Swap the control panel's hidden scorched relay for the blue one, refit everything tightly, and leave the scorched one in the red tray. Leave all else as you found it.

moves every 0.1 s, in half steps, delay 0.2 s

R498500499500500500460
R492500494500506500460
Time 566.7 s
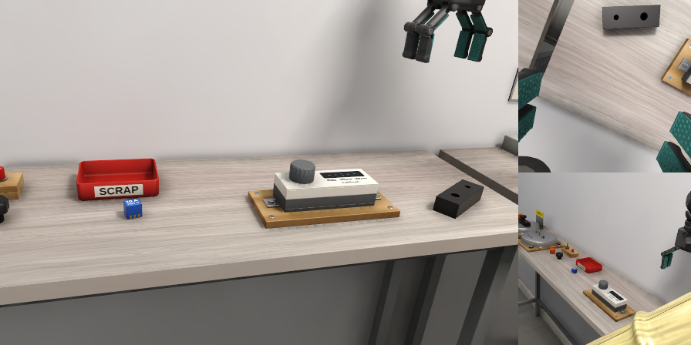C524 R580525447501600500411501455112e686467389

R481498485499514502460
R459498470499526502462
R436498456500542500500e453462483
R420498444500552500500e437454478
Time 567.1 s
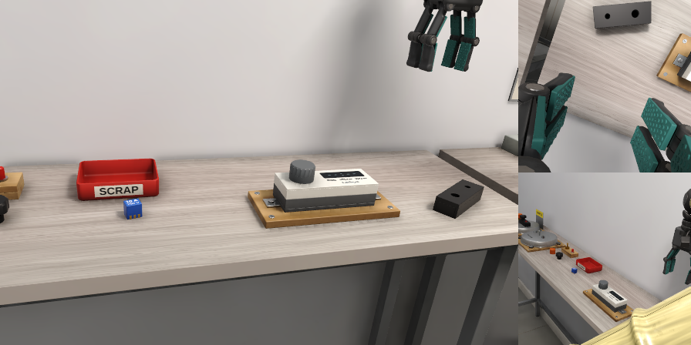C524 R575525443500600500406500465056e683464388

R415498440500556500500e429448472
R415498440500558500500e423448465
R415498440499558502500e421450462
R413498439499558502500e418454459
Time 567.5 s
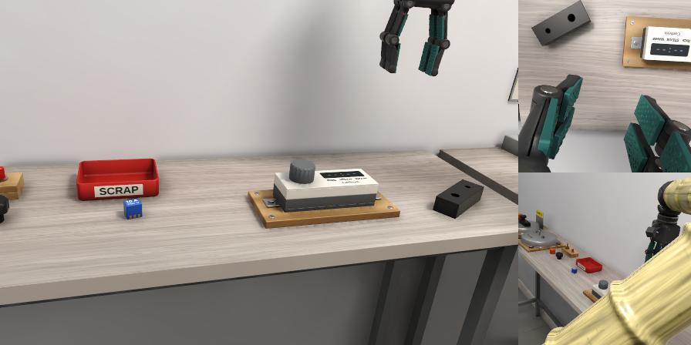C524 R557525431501600500400501507054e667453382

R415500440499558502500e415456455
R414506442500558500500e413460454
R416514443500558500500e411464453
R422530445499558502500e411470453
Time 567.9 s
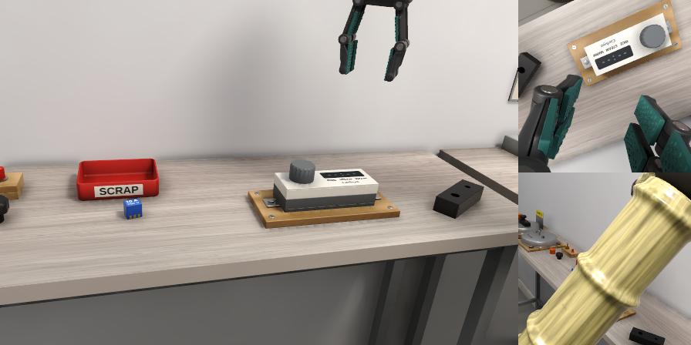C524 R538526418501600500413500550054e648443372

R428550450499558502500e413478454
R445568462499558502500e421486462
R463580475499554502500e430492471
R481572485499544502500e447496481
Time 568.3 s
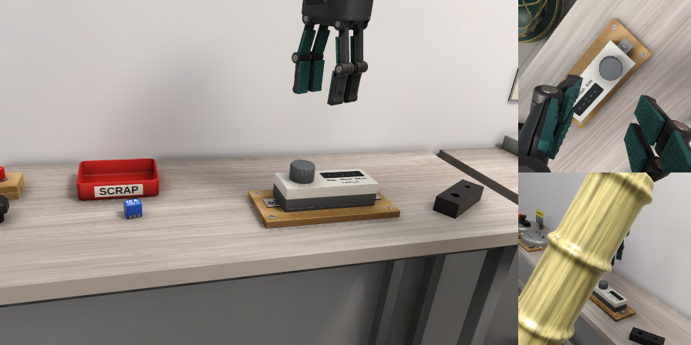C524 R523536407501600500444500583054e628438362

R494550495499530502500e467500490
R499528497499516502500e485500495
Re496500498
hold
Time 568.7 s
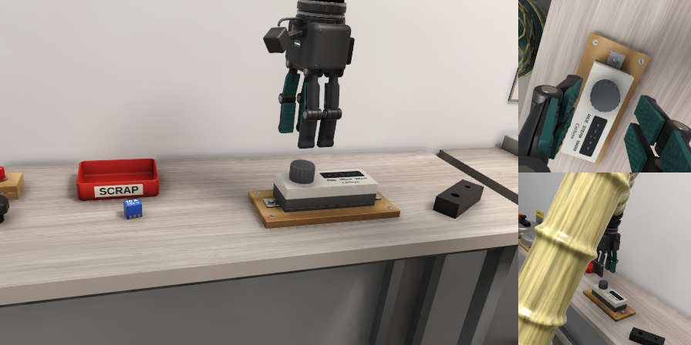C524 R520548405500600500466500594054e619437359

hold
R500500500
R501508503
R501518503
R503532503
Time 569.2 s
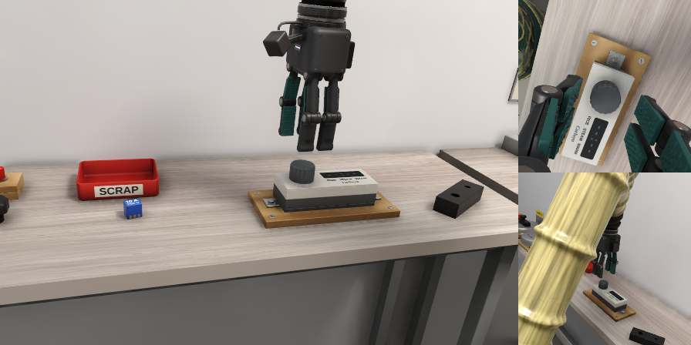C524 R520548405500600500466500594054e619438359

R505544504e489510515
R503546503e488510517
R501542503e487508514
R500528500e490506508
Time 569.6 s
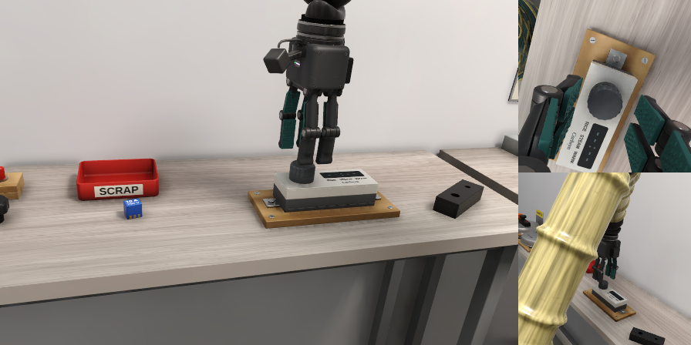C524 R521556406500600500466500594054e617439362

R501518498e494504504
Re497502501
hold
R500498500500500500460
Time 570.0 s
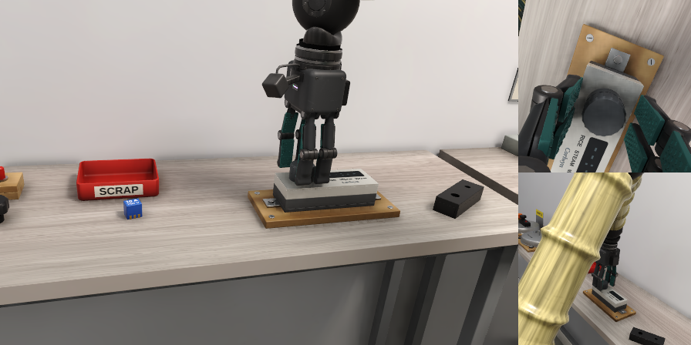C524 R521562406500600500466500594054e615440363

R500500500500500500460
R500500500500500500460
R500500500500500500460
hold
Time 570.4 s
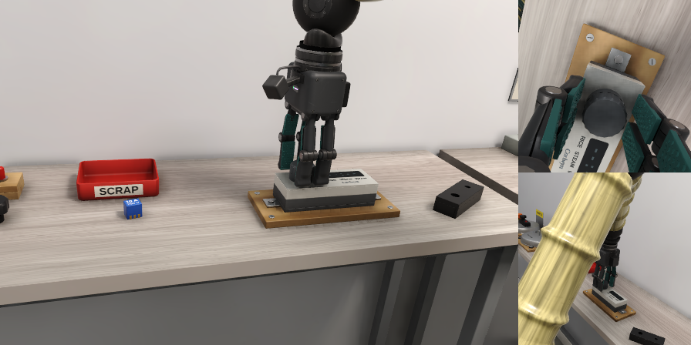C524 R521562406500600500466500594035e615440363

hold
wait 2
R500490500
R500480500
R500462500
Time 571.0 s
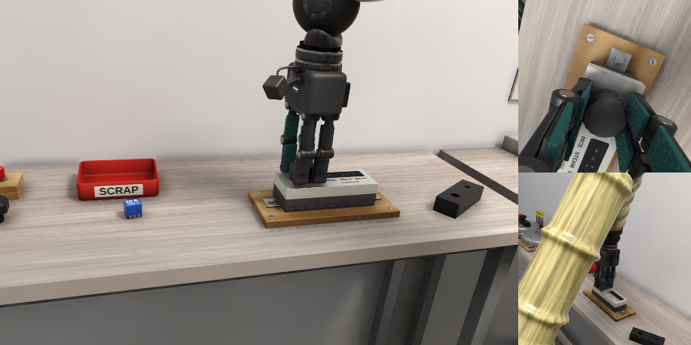C524 R521562406500600500466500594035e615440363

R495448498e512490488
R465464486e484498491
R430476475e453504488
R408492465501500498500e430512486
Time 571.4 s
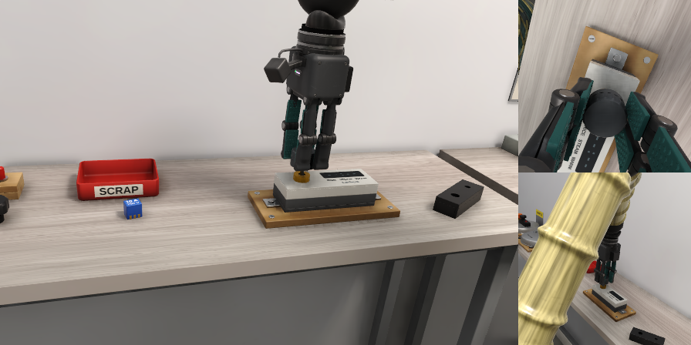C524 R520554405499600500466500594035e616439361

R404510461e419520490
R416546467e419526499
R436576478e426530508
R462588487e442530516
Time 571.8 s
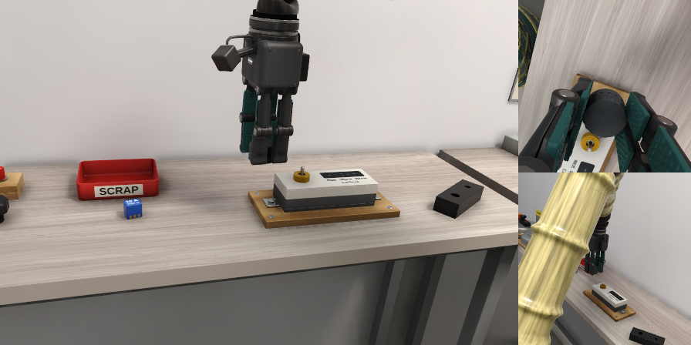C524 R500555398501600500466500594035e598443358

R483582494e460526517
R496558498e476518513
R501536498e488510508
R501516498e496504505
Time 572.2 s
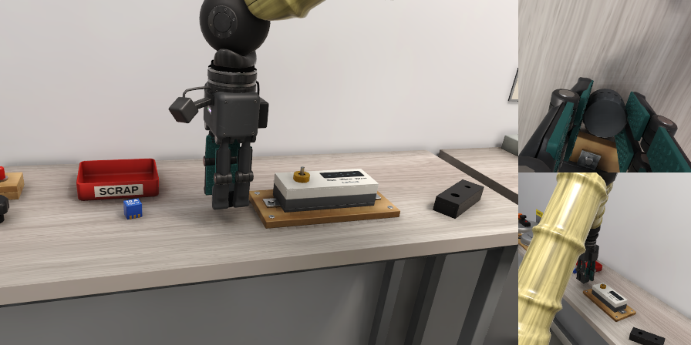C524 R493573395500600500466500594035e588449362

hold
hold
R500502500500500500519
hold
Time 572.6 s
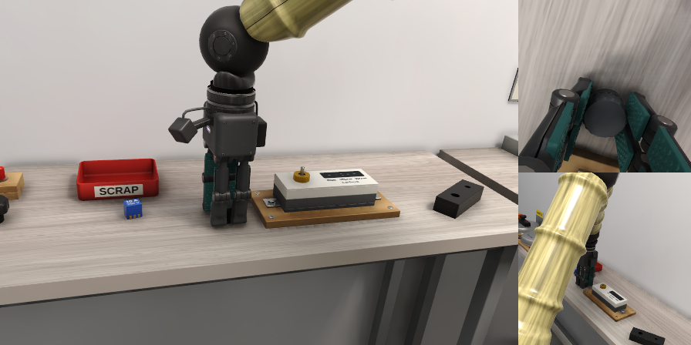C524 R493576395500600500466500594035e588449362

hold
hold
R502496501
R502476501
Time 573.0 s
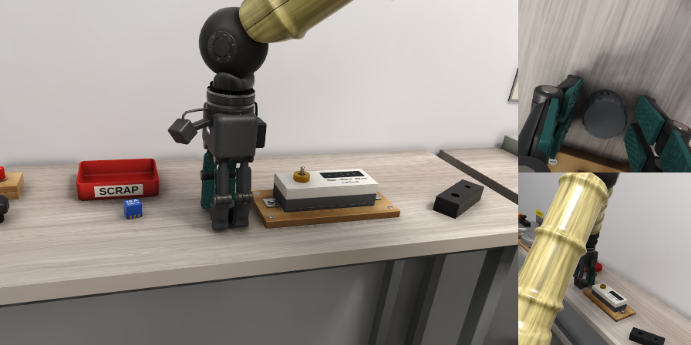C524 R493576395500600500466500594054e587449362

R502454501500504500484
R506434501500518500500
R514424504500532500500e526470461
R536426512500542500500e538468460
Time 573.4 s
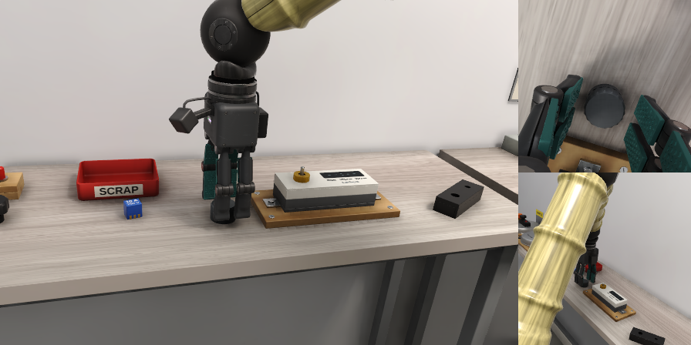C524 R493569395500600500469500595044e591446358

R560438523498548499500e546466461
R577462528498548499500e546468466
R586488532500548500500e544474471
R585510532500546500500e533480475
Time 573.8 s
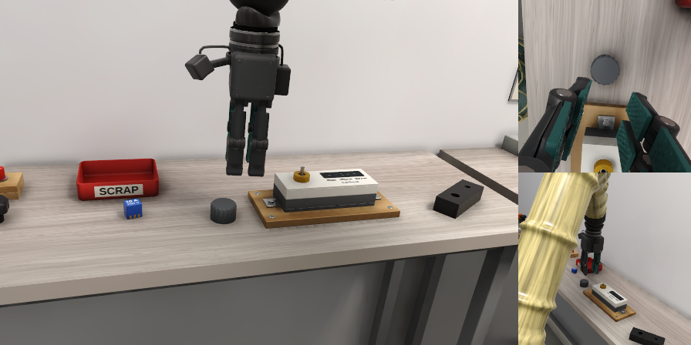C524 R503554399500600500502500600038e600438350

R575522527501542498500e516488479
R543534517501524498500e488496479
R511540505e465504480
R498532499e468506488
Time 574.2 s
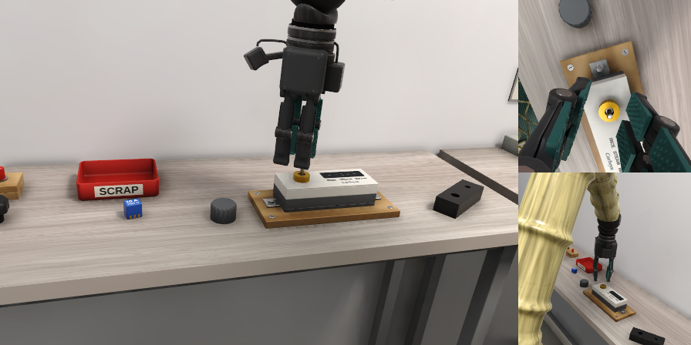C524 R520557406500600500534500594038e604436345

R498518499
R502506501500500500500
hold
R498500499
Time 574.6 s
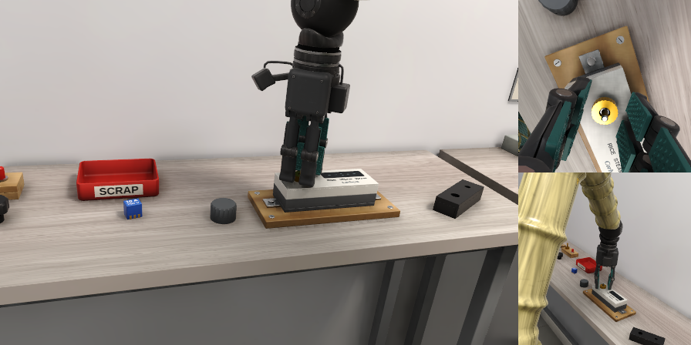C524 R521563406500600500534500594038e600436344

hold
R500500500500500500462
hold
hold
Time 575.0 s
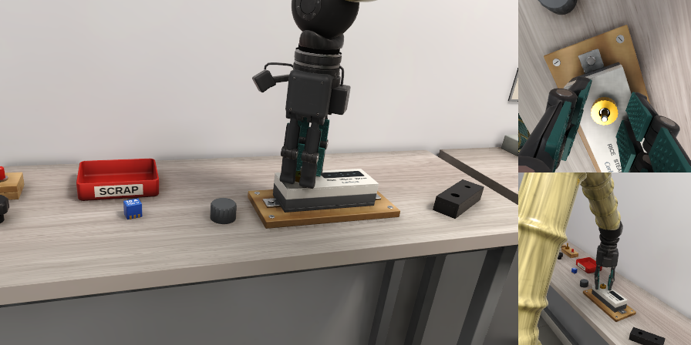C524 R521563406500600500534500594038e600436344

hold
R500498500500496500500
R500498500500472500500
R500498500500444500500
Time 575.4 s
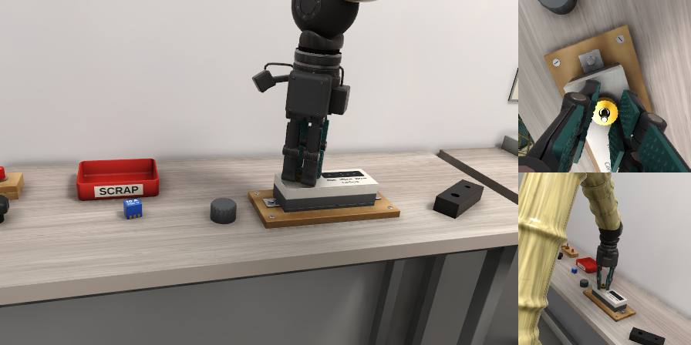C524 R521563406500600500534500594021e600437344

R500498500500418500500e550510564
R500498500502398501500e562516581
R502498501502390501500e564524586
R502498501500390500500
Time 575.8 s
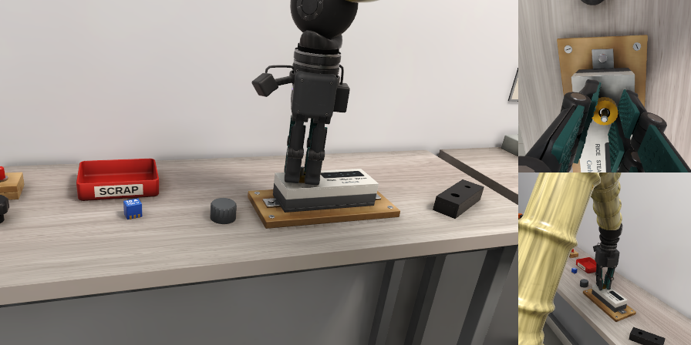C524 R521563406500600500485500599021e610439357

R502498501500392500500e559536584
R502498501500392500500
R502498501499390502500e552544580
R502498501499390502500e550550579
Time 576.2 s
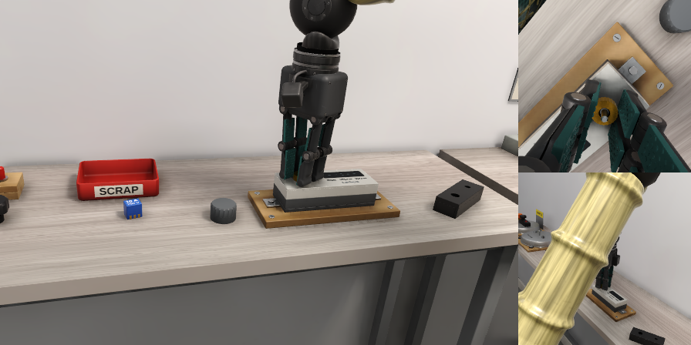C524 R521563406501600500416501554021e622446375

R502498501500390500500e545554575
R501498503500390500500
R503498503500390500500e534554566
R503498503500390500500
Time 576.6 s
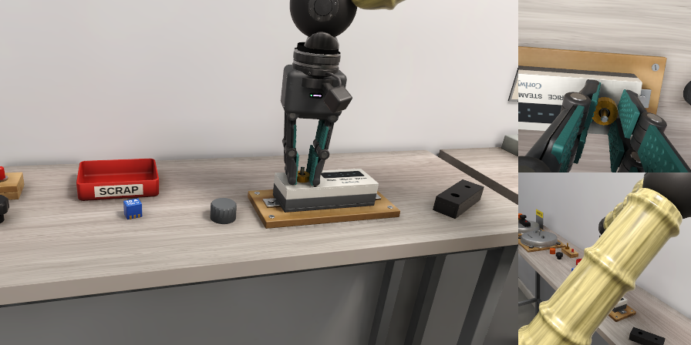C524 R521563405501600500404501473021e631457391

R503500503500390500500e527556556
R503500503500390500500
R503500503500390500500e521554547
R503500503500390500500
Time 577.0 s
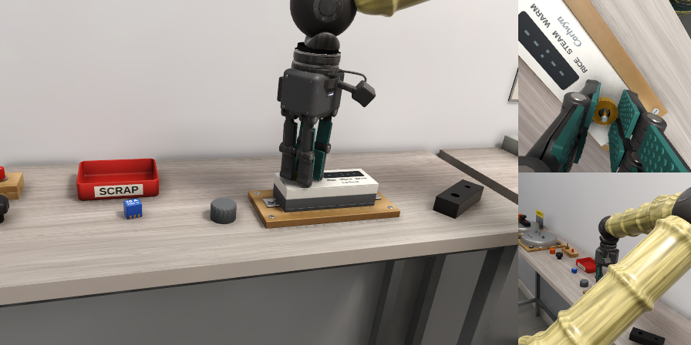C524 R520563405500600500457500410021e637469403

R503500503500392500500e515552540
R503500503500392500500
R503500503500392500500e511550534
R503500503502394501500
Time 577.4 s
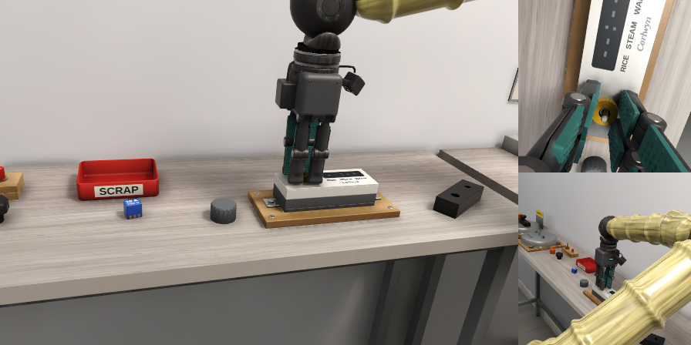C524 R520563405500600500539500408021e639480412

R505500504502394501500e509546528
R505500504502394501500
R505500504502396501500e505542524
R505500504502396501500
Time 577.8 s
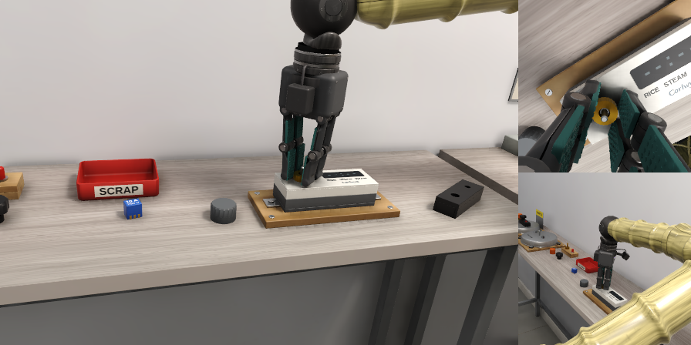C524 R520562405500600500594500466021e641490418

R505500504502394501500e502540521
R505500504503396499500e502542521
R505500504502396501500
R505500504502396501500e502534514
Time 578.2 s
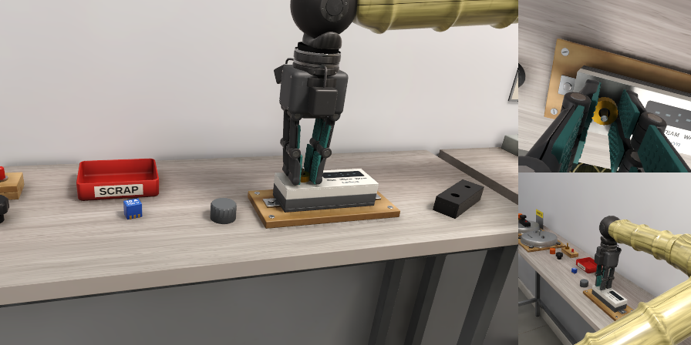C524 R520562405500600500590500544021e641500423

R505500504503404499500
R505500504501420498500e500526511
R505500504503446499500
R506500505503476499500
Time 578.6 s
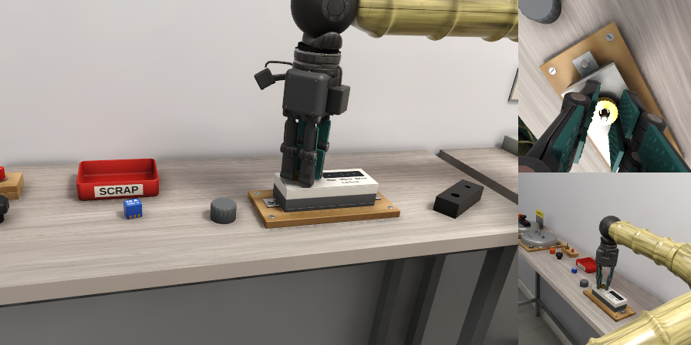C524 R520562405500600500535501593021e640507426

hold
R506500505501500498500
hold
hold
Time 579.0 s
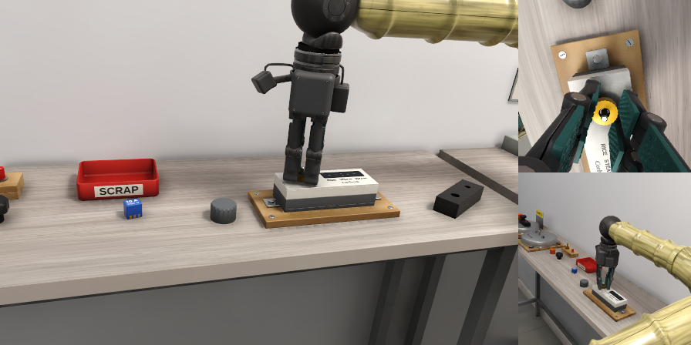C524 R520562405499600500518500598021e640508426

R505500504501502498515
hold
hold
hold
R498500495500516500500
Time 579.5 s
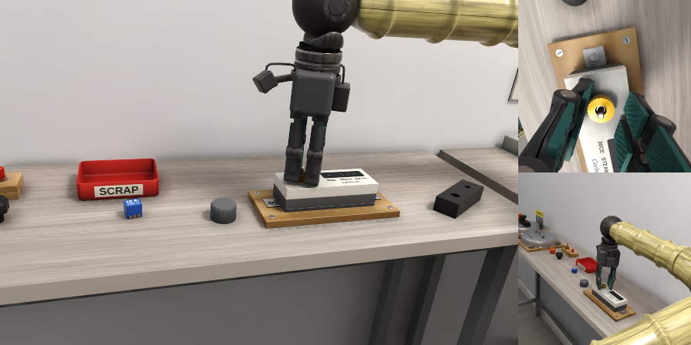C524 R521562406500600500519500598036e641507426

R494500493500542500500e494488495
R494498493500568500500e495478491
R497498497500590500500e499468487
R501498498500602500500
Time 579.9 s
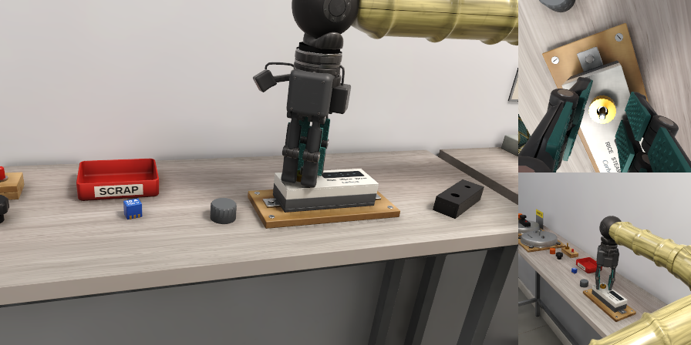C524 R520562405500600500547500588036e640505425

R500500500500604500500e501464483
R498500499500604500500
R498500499498604499500e499464482
R499498497500606500500e499464482
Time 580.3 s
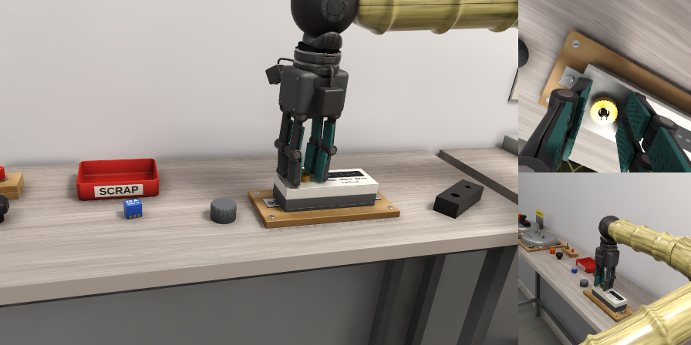C524 R520563405500600500596500529036e640496421

R500500500500606500500
R500498500500604500500e500458476
R499498497500604500500
R499500497500604500500e495456472
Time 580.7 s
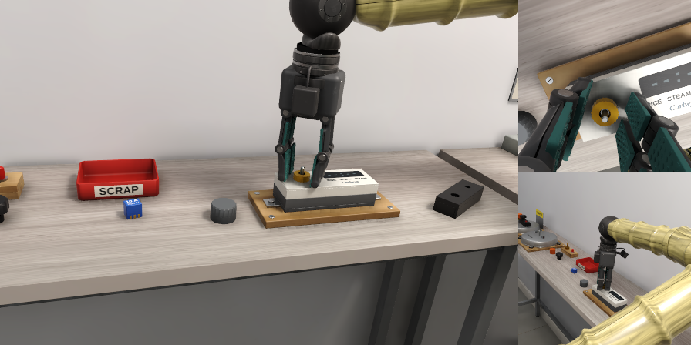C524 R520562405500600500587500450036e640487416

R498498499500606500500
R500498500499610502500e494454469
R500498500500610500500
R500500500500610500500e487450461
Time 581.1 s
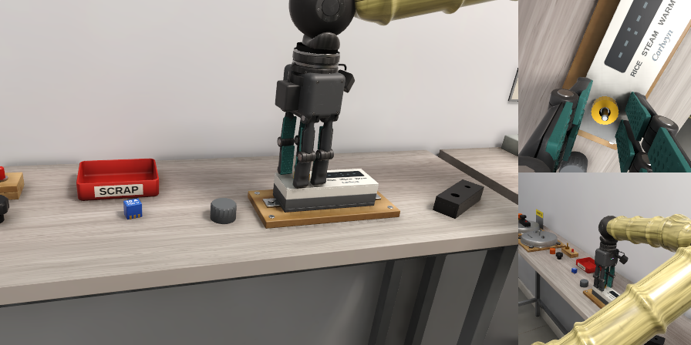C524 R520562405500600500522500402036e639477409

R498498499500610500500
R499498497500610500500e482448452
R499498497500610500500
R499500497500610500500e476448445
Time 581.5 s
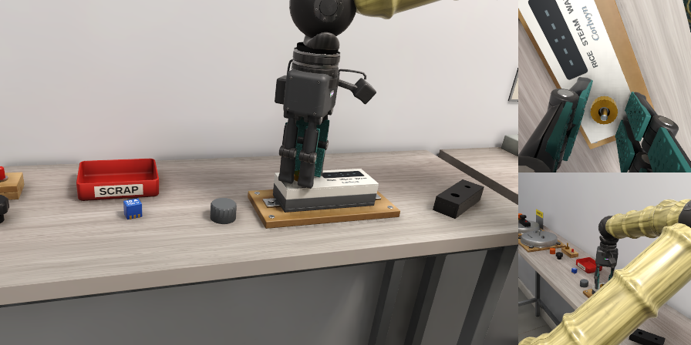C524 R520562405500600500442500419036e635465400

R498498499500610500500
R500498500499608502500e469448438
R500498500499608502500
R501500498498610499500e460454429
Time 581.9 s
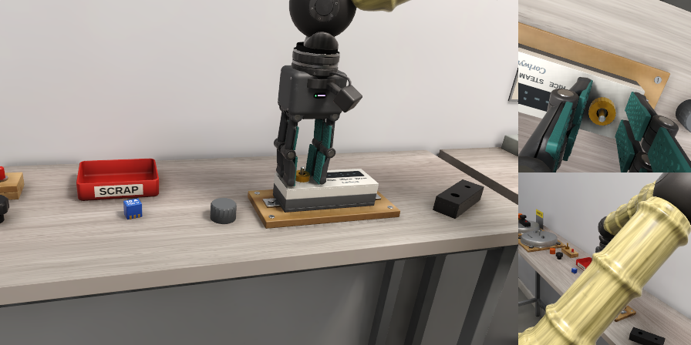C524 R520562405500600500400500490036e629453386

R498500499498610499500
R498500499500610500500e451460423
R499498497500610500500
R499498497500608500500e445468418
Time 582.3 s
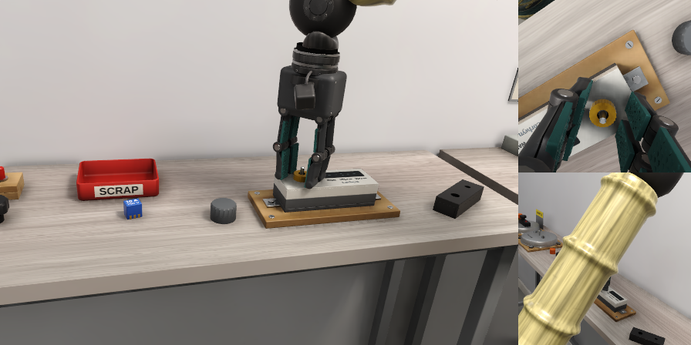C524 R520563405500600500427500568036e619443370

R498500499500608500500
R500500500500606500500e439480420
R500498500500590500500
R500500500498570499500
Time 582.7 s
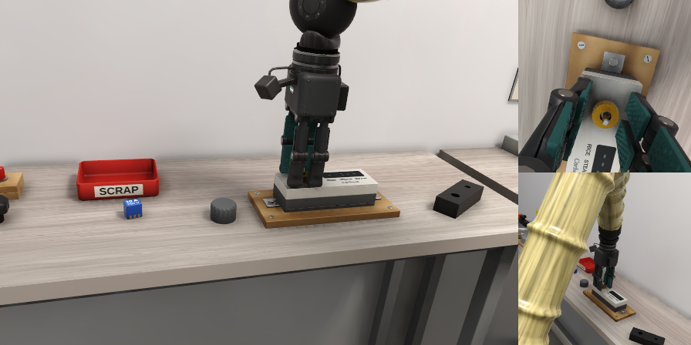C524 R520563405500600500502500600036e606437352

R500500500500538500500
R500500500500512500500
hold
R500500500
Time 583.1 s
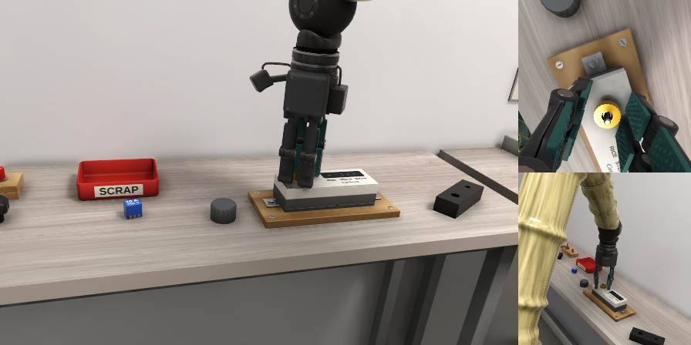C524 R520563405500600500535500594036e600436344

R498500499500498500464
hold
hold
hold
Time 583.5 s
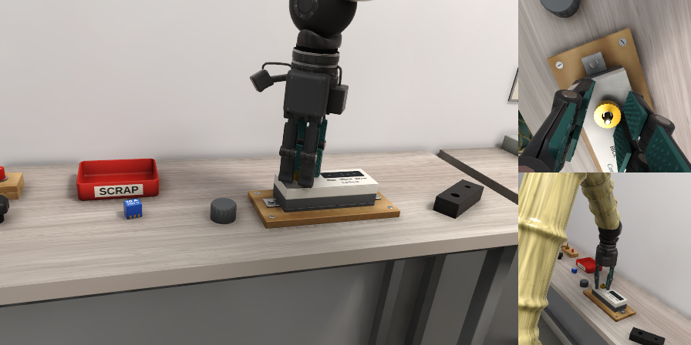C524 R521563406500600500535500594022e600437344

R495500496500494500500
R495500496500470500500e522502525
R495500496500442500500
R495500496500416500500e552510565
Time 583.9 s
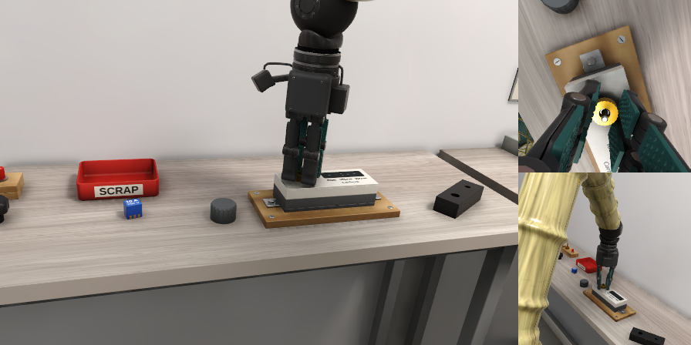C524 R521563406501600500525500597021e602437347

R495500496499398502500
R495500496499390502500e566524587
R495500496499388502500
R495500496499388502500e562538592
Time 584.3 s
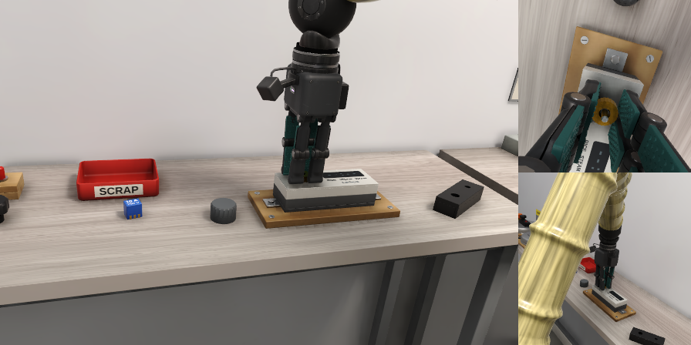C524 R521563406501600501455500589021e613440362

R495500496499388502500
R495500496497388501500e553550587
R495500498497388501500
R495500498497388501500e543558579
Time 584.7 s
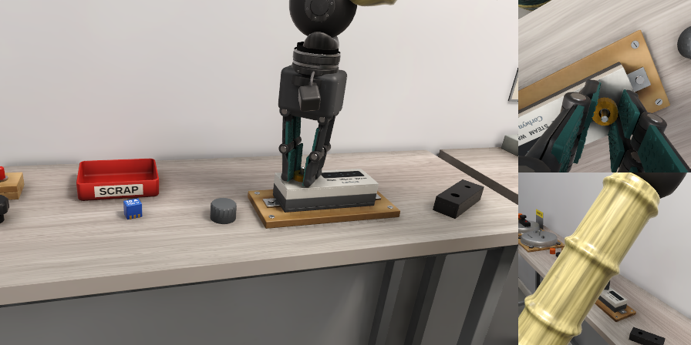C524 R521563405501600502403501525021e625449379

R496500498497388501500
R496500498497388501500e532560569
R496500498499388502500e527560567
R496500498499388502500e523560561
